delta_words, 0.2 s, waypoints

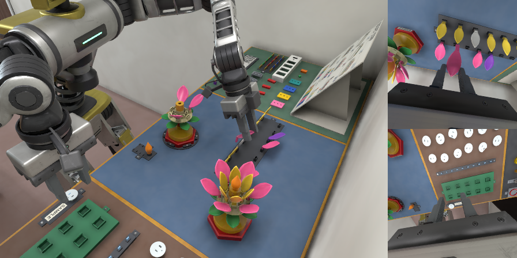R -209 396 296, 0 100 0, -57 0 -82, 38. L 154 487 541, 33 91 -24, 58 0 81, 30. Base. Camera 633, 1 66 75, 100 -1 0

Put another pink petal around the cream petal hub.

R right 0 L left 46 up 25 away 32 cw 1 close 2
